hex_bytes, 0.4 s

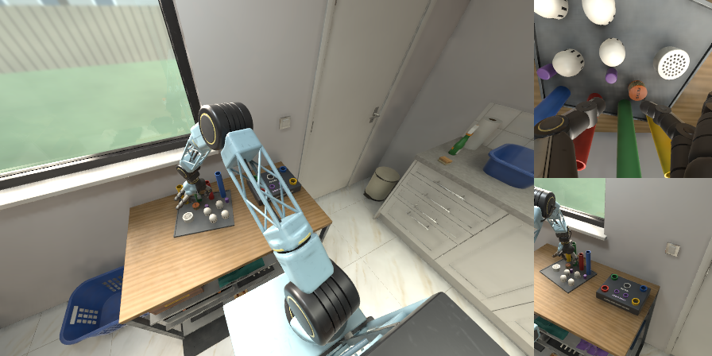R -408 828 692, -11 98 15, -90 -4 -44, 53, tips 0 -40 176, 30 123 159, 0 37 178, -30 123 159. Base. Camera 938, 0 69 72, 100 0 0

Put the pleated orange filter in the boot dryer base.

7989599A07F27E17E8A68800800800800800800800800800800800800800800800
